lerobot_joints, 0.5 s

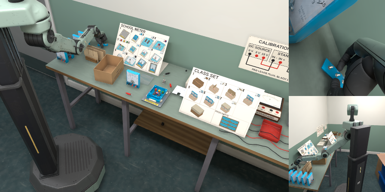R joints -64 45 43 -8 -45 -17, 453 706 804, 34 -3 -94, 20 98 4, 11, tips 23 34 129, 24 75 130, 8 52 81, -13 49 73. Torso joints 614. Base. Camera 282 -1187 1947, 21 70 -68, 96 -26 2
{"j1.pos": -63.8, "j2.pos": 45.4, "j3.pos": 42.7, "j4.pos": -8.1, "j5.pos": -45.2, "j6.pos": -17.3, "grip.pos": 9, "thumb_x.pos": 22.5, "thumb_y.pos": 33.7, "thumb_z.pos": 128.7, "index_x.pos": 23.7, "index_y.pos": 75.2, "index_z.pos": 130.2, "middle_x.pos": 8.1, "middle_y.pos": 52.2, "middle_z.pos": 81.2, "ring_x.pos": -13.4, "ring_y.pos": 49.1, "ring_z.pos": 72.6, "t1.pos": 613.6, "forward.pos": 0.0, "left.pos": 0.0, "turn_left.pos": 0.0}

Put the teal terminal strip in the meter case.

{"j1.pos": -63.7, "j2.pos": 37.9, "j3.pos": 61.2, "j4.pos": -8.7, "j5.pos": -49.4, "j6.pos": -17.8, "grip.pos": 0, "thumb_x.pos": 22.5, "thumb_y.pos": 37.7, "thumb_z.pos": 126.7, "index_x.pos": 24.9, "index_y.pos": 69.2, "index_z.pos": 128.2, "middle_x.pos": 8.2, "middle_y.pos": 53.5, "middle_z.pos": 76.3, "ring_x.pos": -13.4, "ring_y.pos": 50.9, "ring_z.pos": 68.6, "t1.pos": 613.6, "forward.pos": 0.0, "left.pos": 0.0, "turn_left.pos": 0.0}
